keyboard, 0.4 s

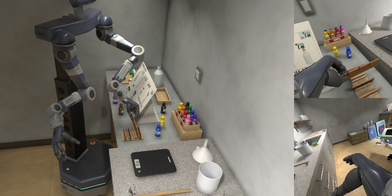R -328 927 927, 72 64 -25, -33 0 -94, 96, tips 15 -12 123, 21 106 124, 4 106 125, -13 107 122, -28 104 102. L -30 966 1271, 9 91 -42, -98 0 -21, 0, tips 15 -40 125, 23 -55 125, 6 -54 126, -10 -41 58, -22 -41 52. Base. Camera 1067, 3 54 84, 100 -6 0

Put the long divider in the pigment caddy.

L> r4 ring 0 -1 -1
